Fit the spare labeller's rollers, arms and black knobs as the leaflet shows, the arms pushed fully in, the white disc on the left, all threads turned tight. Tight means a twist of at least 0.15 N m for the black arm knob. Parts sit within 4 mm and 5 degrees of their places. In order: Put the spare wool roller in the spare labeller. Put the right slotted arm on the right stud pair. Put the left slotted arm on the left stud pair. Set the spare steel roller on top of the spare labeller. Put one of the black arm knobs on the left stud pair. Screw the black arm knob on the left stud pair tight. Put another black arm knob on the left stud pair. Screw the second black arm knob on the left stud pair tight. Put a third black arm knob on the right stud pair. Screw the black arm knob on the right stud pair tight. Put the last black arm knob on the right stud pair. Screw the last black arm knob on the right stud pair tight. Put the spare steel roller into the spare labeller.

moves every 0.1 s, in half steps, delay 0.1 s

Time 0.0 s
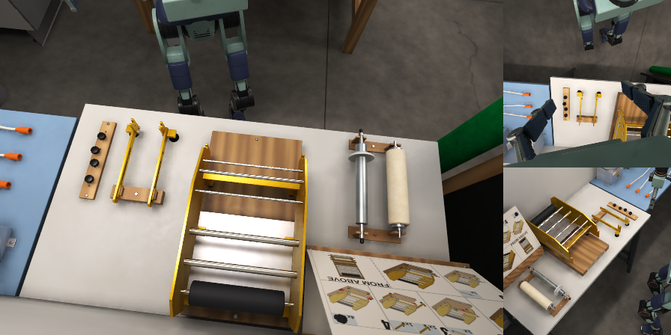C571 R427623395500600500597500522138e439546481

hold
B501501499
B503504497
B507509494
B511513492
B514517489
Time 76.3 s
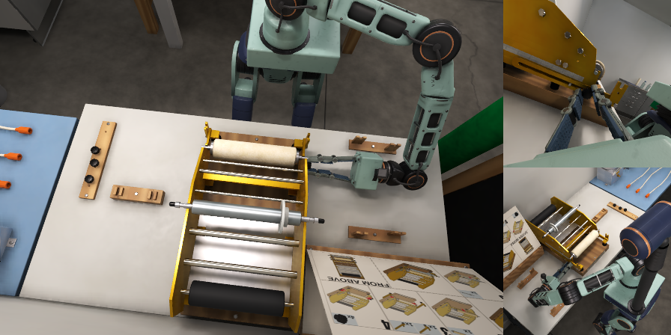C571 R550695324401500512510445583023e611630375

R502502501384498511500e522542550
R502502501382498510500
R503502502382498510500e517550551
R503502502384498511500
R503502502385500512500
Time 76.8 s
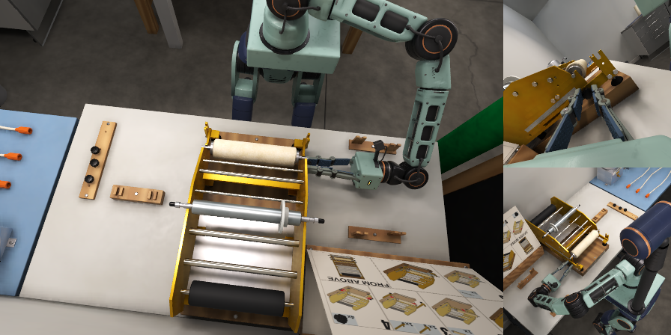C571 R550695324401500511509561579022e617644389

R503502502381500511500e503560540
R503502502381500511500
R503502502392500509500
R504500500433500504500
R504500500484500499510e499510509
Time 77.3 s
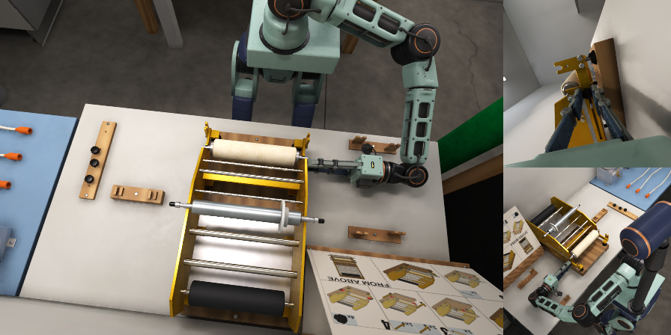C571 R550696324401500511498599487022e616658396

R503500502547500494507
R503502502595500490500
R498502499615500488500e503442469
R498500499616500489500
R500500500618500490500
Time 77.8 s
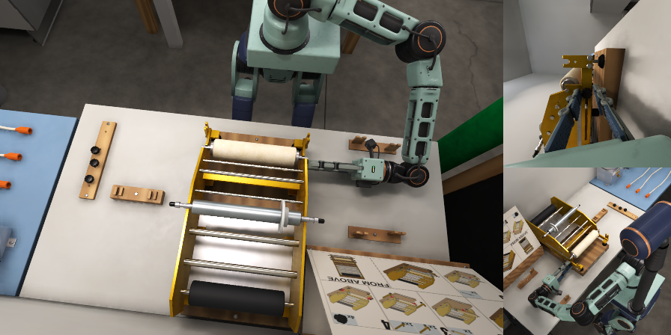C571 R550696324401500511506586551030e617647390

R500500500616500489500e492446464
R500500500616500489500
R500500500616500489500
R498500499615500488500
R497500501616502489500e479464458
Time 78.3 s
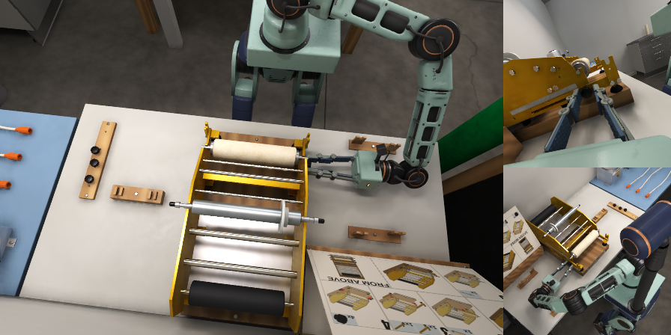C571 R551696324401500510510503599030e614635381

R499500502616500489500
R500502500619500489500e476470460
R500500500619500489500
R500500500616500489500
R500500500616500489500e472478463
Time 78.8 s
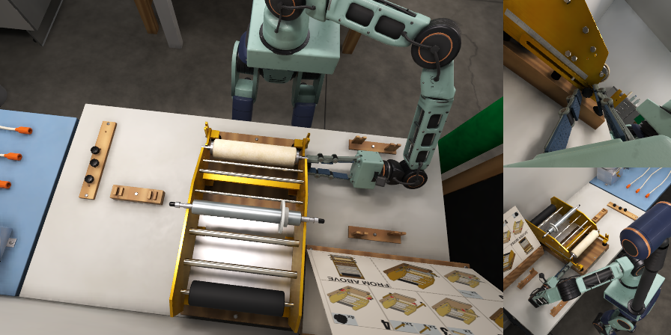C571 R551696324401500510503407536030e606624367

R498502499616500489500
R500500500616500489500
R498500499611500491500
R500500500568500494500
hold
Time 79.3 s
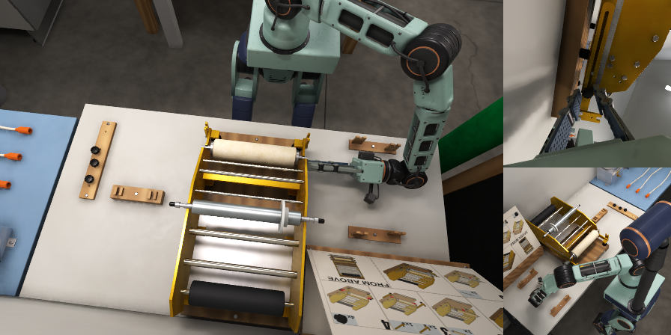C571 R550696324401500510493422438030e598621358

R499500502503500499500
hold
hold
R500500500449502505487e519510519
R500500500401502510500
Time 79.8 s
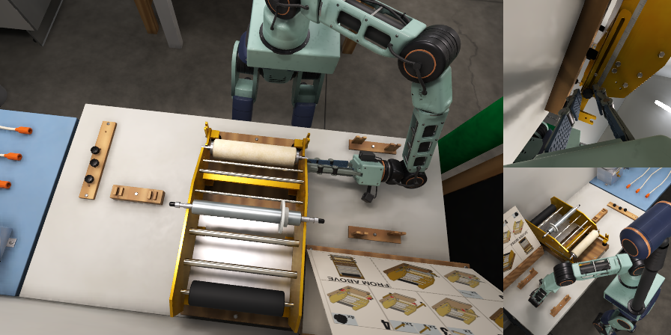C571 R550696324401501511493422438029e599621360

R502500501384500511500
R503502502384500511500e534516543
R503502502381500511500
R503502502381500511492
R503504502382500510500e530528546
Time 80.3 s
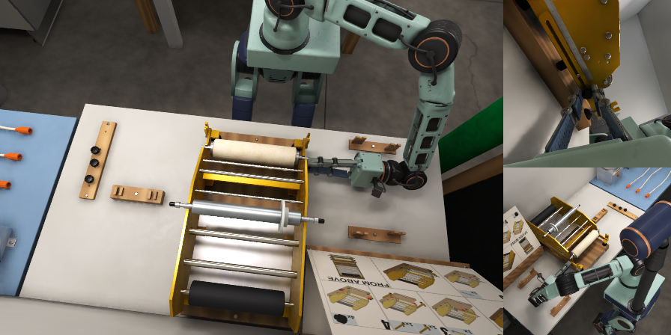C571 R550695324401499511505409541023e608626370

R503504502380498508500
R503504502382498510500
R503504502382498510500
R503504502382498510500
R503504502382498510500e521550552
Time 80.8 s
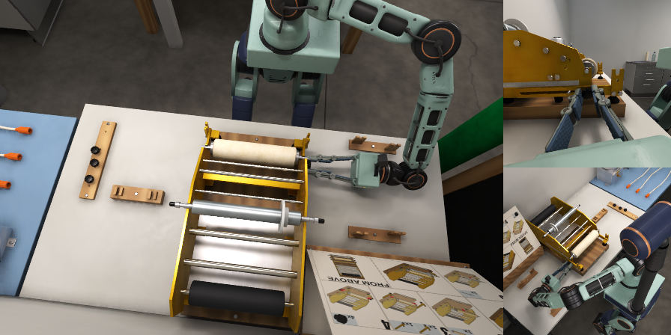C571 R550695324401500512512498599022e614635381

R503502502382498510500
R504502500381498511500
R504502500381500511500e507558545
R504502500384500511500
R504502500381498511500
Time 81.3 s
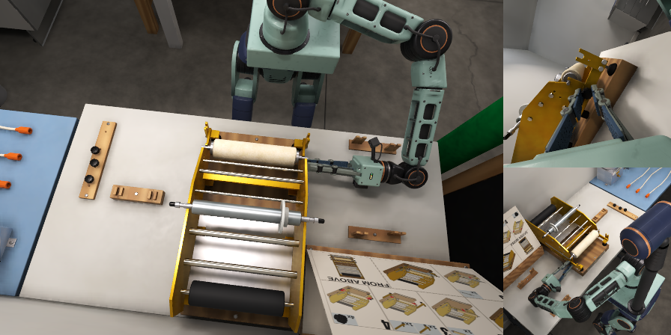C571 R550695324401500512506583555022e617647391

R504502500389498509500e496556536
R504502500433498504500
R504500500483500501510
R504500500544500495507
R503500499595500490500
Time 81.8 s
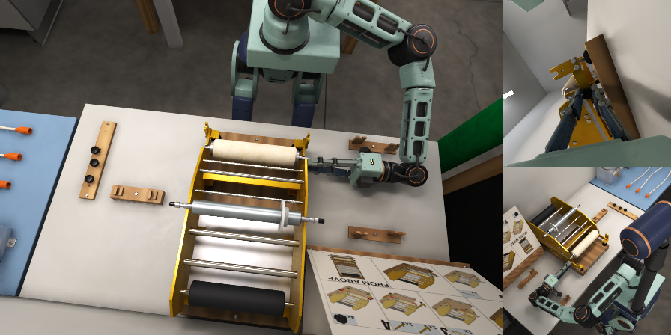C571 R550696324401500511498599485024e616658397

R500500500615500488500e504444472
R498502499616500489500
R499502502616500489500
R500500500617500488500e493448460
R500500500615500488500
